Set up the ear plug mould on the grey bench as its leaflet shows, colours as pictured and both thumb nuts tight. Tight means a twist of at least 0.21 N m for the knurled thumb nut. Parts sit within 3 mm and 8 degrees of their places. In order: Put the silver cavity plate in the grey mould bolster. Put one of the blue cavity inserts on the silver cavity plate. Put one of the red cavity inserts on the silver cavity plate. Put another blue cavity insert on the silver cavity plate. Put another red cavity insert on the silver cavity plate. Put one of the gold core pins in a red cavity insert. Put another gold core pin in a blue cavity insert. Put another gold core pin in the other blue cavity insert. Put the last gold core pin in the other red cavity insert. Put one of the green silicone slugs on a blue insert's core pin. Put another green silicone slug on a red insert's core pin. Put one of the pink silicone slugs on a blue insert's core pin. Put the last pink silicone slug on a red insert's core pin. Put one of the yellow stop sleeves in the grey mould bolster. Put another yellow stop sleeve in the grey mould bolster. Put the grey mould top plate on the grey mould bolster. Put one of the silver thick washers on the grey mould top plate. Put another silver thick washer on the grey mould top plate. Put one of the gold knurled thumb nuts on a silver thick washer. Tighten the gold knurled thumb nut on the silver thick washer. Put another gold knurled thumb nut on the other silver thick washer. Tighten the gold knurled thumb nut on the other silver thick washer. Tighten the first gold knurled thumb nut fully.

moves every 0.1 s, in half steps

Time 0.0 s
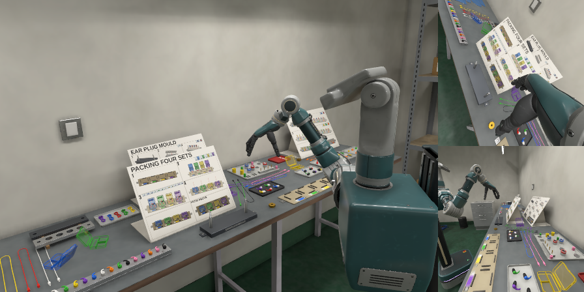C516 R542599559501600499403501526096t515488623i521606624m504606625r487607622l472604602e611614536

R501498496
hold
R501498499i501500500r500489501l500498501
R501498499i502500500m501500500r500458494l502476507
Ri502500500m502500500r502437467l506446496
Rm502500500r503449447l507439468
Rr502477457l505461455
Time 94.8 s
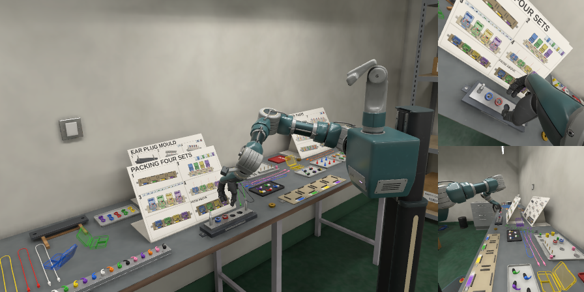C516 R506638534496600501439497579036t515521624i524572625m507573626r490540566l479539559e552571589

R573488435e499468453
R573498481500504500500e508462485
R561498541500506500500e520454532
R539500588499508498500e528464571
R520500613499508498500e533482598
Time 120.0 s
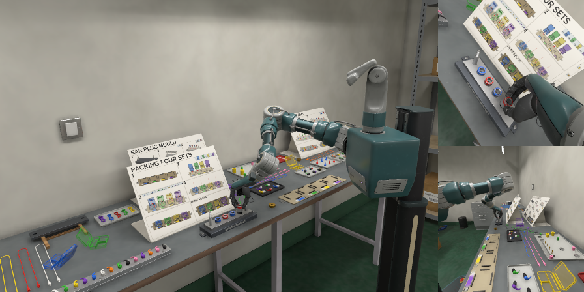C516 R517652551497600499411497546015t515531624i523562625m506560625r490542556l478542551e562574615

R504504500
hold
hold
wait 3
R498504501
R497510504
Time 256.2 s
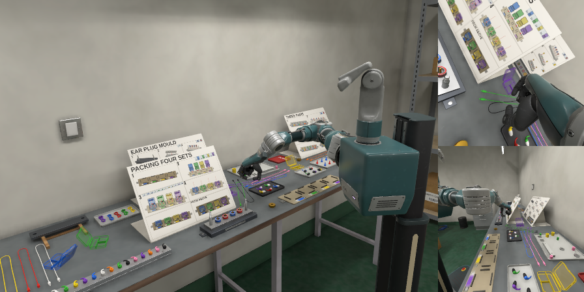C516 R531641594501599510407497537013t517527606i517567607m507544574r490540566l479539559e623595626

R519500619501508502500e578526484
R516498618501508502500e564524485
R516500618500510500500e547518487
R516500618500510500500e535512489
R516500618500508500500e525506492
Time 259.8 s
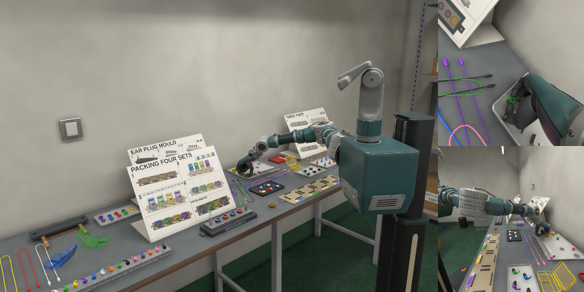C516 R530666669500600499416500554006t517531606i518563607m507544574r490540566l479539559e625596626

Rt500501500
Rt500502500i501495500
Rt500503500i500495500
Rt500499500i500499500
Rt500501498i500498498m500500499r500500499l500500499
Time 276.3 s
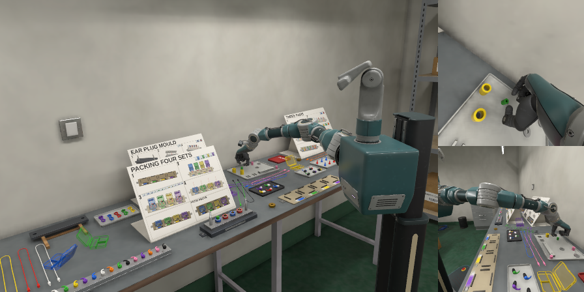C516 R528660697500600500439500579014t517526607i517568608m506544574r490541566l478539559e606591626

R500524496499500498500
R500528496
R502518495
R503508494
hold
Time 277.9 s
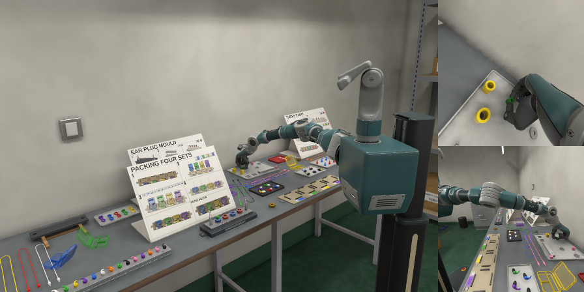C516 R528665697500600500439500579002t518533607i518558609m507544574r490541566l478539559e603591625

Rt501503497i501496497m500500497r500500497l501500498
Rt500505496i501494496
Rt500505498m500500497r500500497l501501497
R504488495t500505498i501494497m500500497r500500497
R504474495m500500497l501500498
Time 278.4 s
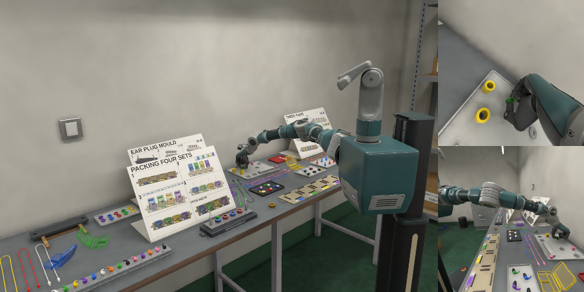C516 R528664697501600500439501579001t518534606i518557607m507544570r490541562l479540556e603591625

R503454494m500500497r500500497l500500498
R503438492i501493497m500500497r500500497l500500498
R503420489
R505402484t500505498m500500497r500501497l500501498
R505404461
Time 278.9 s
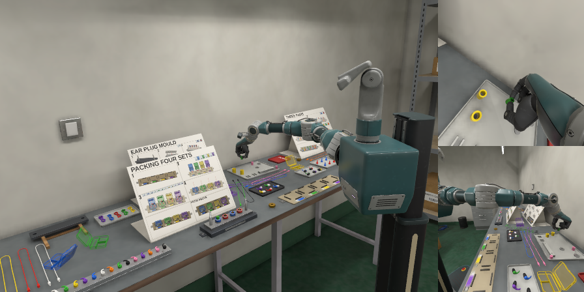C516 R528645696500600500439500579001t518534606i518557608m507544565r491541558l479540553e609592626

R502428427
R503458397m500501498r499501499l500501498e555520501
R502480384
R502496379
R499502377r500501499
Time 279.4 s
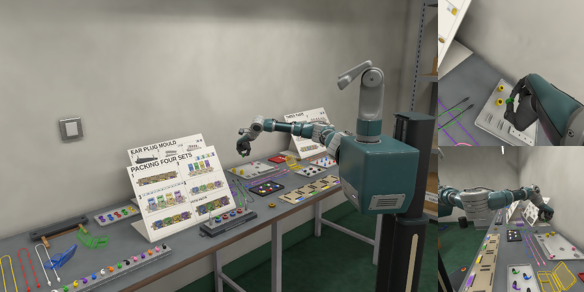C516 R528638670500600501439499579001t518534606i518557608m507545563r490542557l478542551e623597626

R499502377
R501502376
R501502376
R501502376e502506499
R501502376
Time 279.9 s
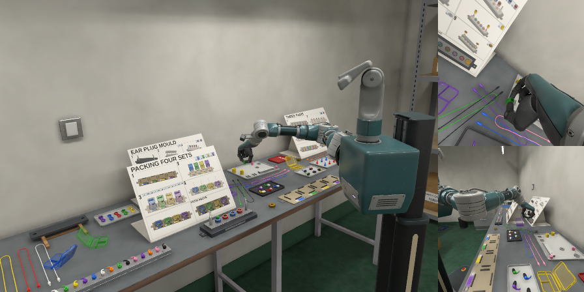C516 R529637640500600501439499579001t518534606i518557608m507545563r490543556l478542551e627598625

R501502376
R501504376499500498500
R499502377
R499502377
R501502376
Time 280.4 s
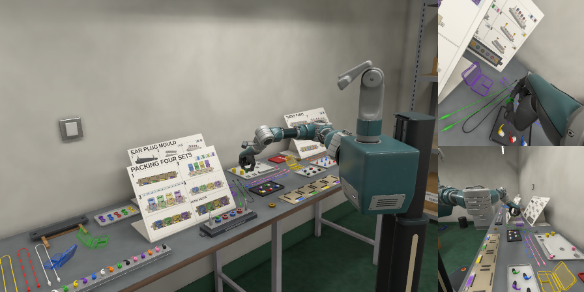C516 R529638610500600501439499580001t518534606i518557608m507545563r490543556l478542551e620595626

R501500377
R500500378
R501500380
R501500380e401464484
R502498379e392454475
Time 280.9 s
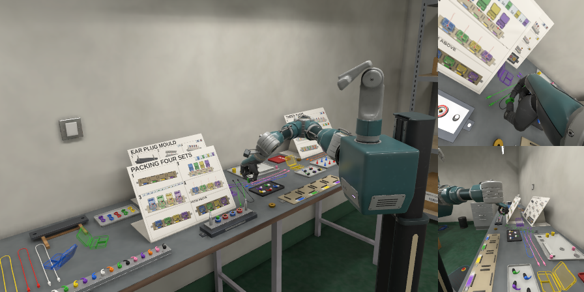C516 R529638579500600500439500579001t518534606i518557608m507545563r490543556l478542551e599587625

R501496380e383450462
R501498380500500500500e379454450
R501500380e378458435
R502500379e381462422
R501498377e388448410
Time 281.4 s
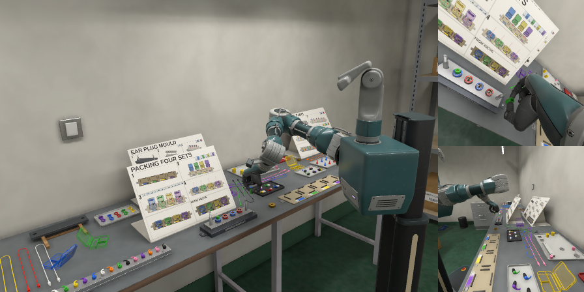C516 R529638549500600500439500579001t518534606i518557608m507545563r490543556l478542551e567575609

R501498380e399438393
R501498380e413432381
R501498380e425444374
R501498380e440448371
R486498404e460466397
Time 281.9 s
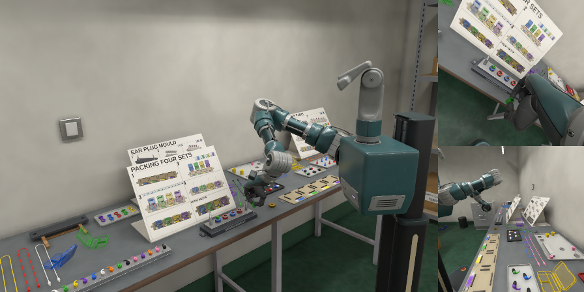C516 R529638519500600500439500580001t518534606i518557608m507545563r490543556l478542551e545560578

R459498443501500502500
R436498499
R428500553501498502500
R430500586501498502500
R432498594502500504500e537510575
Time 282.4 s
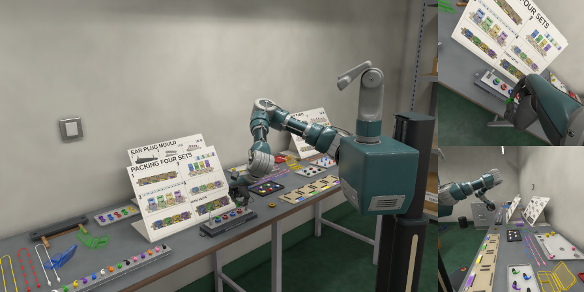C516 R512638526499600501439499579001t518534606i518557608m507545563r490543556l478542551e546560579

R436512585e530524566
R445536572504500503500
R463556551
R482556525
R497542506
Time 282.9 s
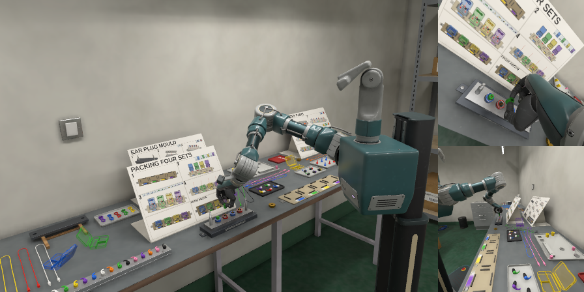C516 R502648540499600503439497579001t518534606i518557608m507545563r490543556l478542551e549567589

R502520499
hold
R504500498
hold
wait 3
Rt501505498i502493496
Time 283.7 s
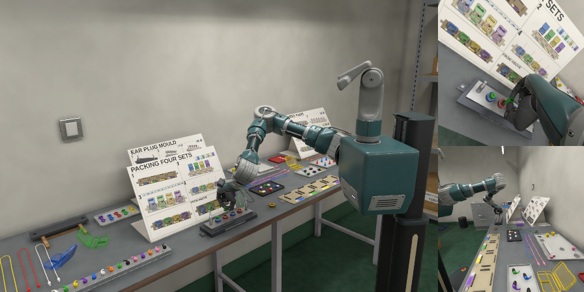C516 R502650540498600503439497579001t518534606i518557608m507545563r490543556l478542551e548569588

hold
hold
hold
R502498499
R501500502
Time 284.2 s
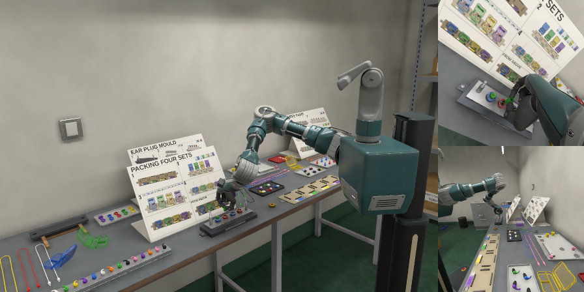C516 R502650540498600503439497579001t518534606i520557608m507545563r490543556l478542551e548569588

R499500503
hold
hold
hold
R503506501
R502514504
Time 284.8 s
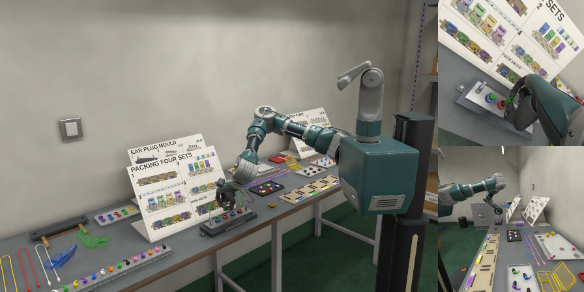C516 R501651541498600503439496579001t518534606i520557608m507545563r490543556l478542551e548569589

R502518504
R501516502
R502512499
R503510496
hold
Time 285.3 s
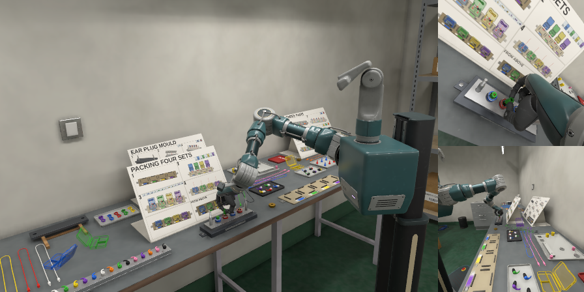C516 R502655541498600503439496579001t518534606i520557608m507545563r490543556l478542551e548572589

hold
R502498499
hold
hold
hold
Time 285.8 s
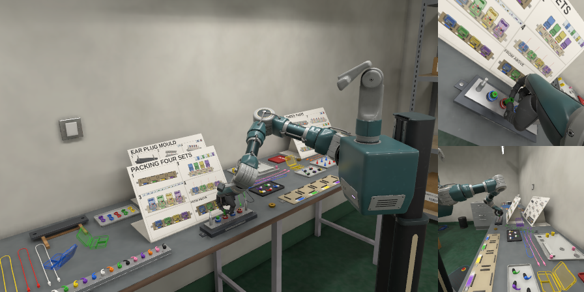C516 R502655541498600503439497579001t518534606i520557608m507545563r490543556l478542551e548572589

R502508499
R502516499
R502520499
R501514497
Re497500495
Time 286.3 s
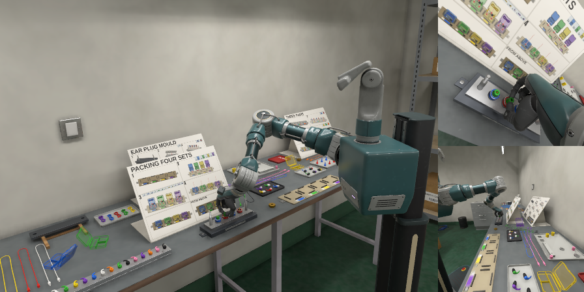C516 R502658541498600503439497579001t518534606i520556608m507545563r490543556l478542551e547574589

hold
Rt502505499i500493496
hold
hold
Rt501503499i501496498
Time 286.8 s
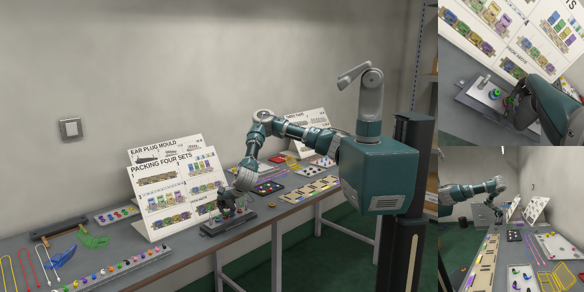C516 R502658541498600503439497579002t519534606i519556608m507545563r490543556l478542551e547573588

Rt499500500i501500500
Rt499499500i500501500
Rt499498500i500502500
Rt500497501i500502500
Rt500496501i500503500
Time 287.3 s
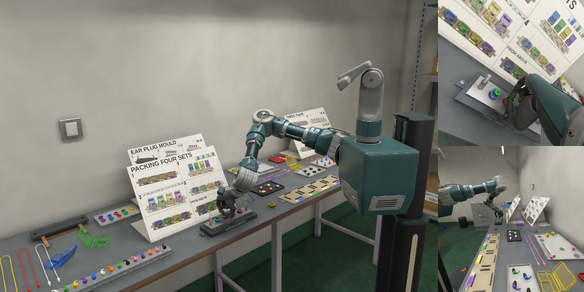C516 R502658541498600503439497579004t518532606i519559608m507545563r490543556l478542551e547573588

Rt500492500i499510500m500499504r500500503l500499503
Rt500491501i499509500m500499506r500499504
Rt500492501i499505500m500500506r500498507l501498506
Rt499498500m500500506l500499503
Rt499503500m500500505r500501503
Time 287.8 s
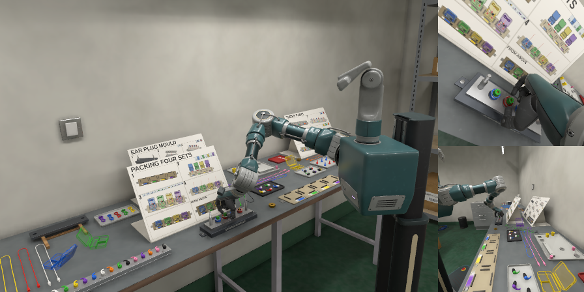C516 R502659541498600503439497579018t518523607i518567608m507544570r490541563l479540556e547573588

Rm499499504r500500502l500500502
R502490499t500503500r500500502
R502476499m500500501
R503456496r500499501l500500502
R504436495r500499501
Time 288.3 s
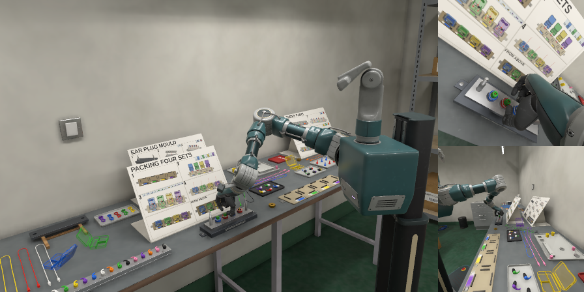C516 R502654541498600503439496579013t517527607i518567608m506543574r490541565l478539558e548571589

R517428480500506500500l501500501e509462495
R539432457500514500500e495462473
R559452467500522500500e496472479
R574478516500530500500
R575496569500534500500
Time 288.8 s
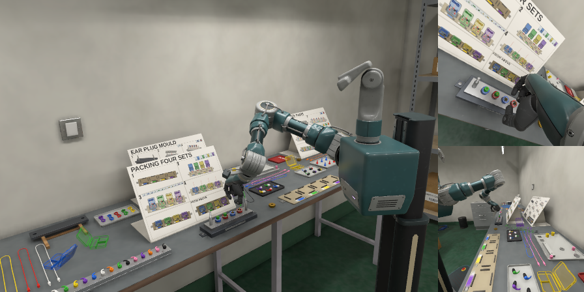C516 R512641537498600503451496587013t517527607i518567608m506544574r490540566l479539559e550564588

R565500599499532498500
R555500609499528498500e577514586
R551500611499526498500e587518585
R550500609500526500500
R550500609500526500500
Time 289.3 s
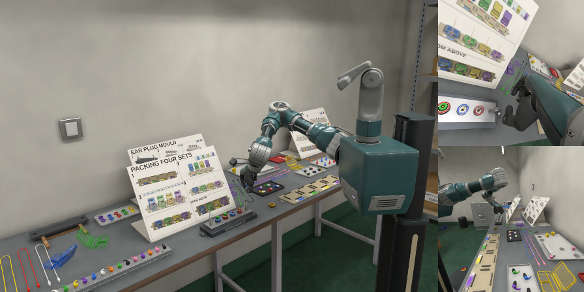C516 R526640565499600502474498597013t517527607i518567608m506544574r490540566l479539559e569568609

R550502609502526499500
R550500609502524499500
R550500609500524500500
R550500609500526500500
R550500609500526500500
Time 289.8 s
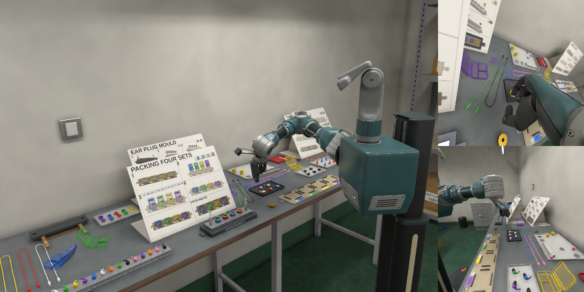C516 R538641594499600502496498600013t517527607i518567608m506544574r490540566l479539559e598584624

R550500609500526500500
R548500610500526500500e601560508
R549500612502526499500e589544498
R549498612502526499500e580530494
R550498609503526501500e572520492
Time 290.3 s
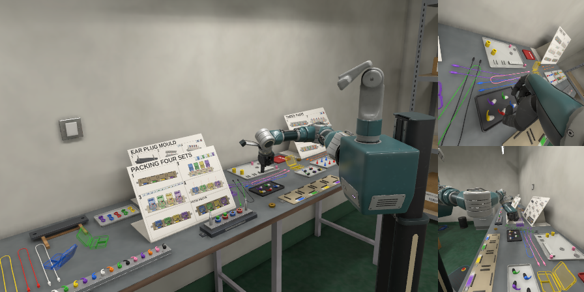C516 R550641622500600501518499598013t517527607i518567608m506544574r490540566l479539559e622598626

R548498610501526502500e561506491
R548498610500526500500e550496492
R548498610500526500500e539490493
R548498610503526501500e535496493
R548498610503524501500
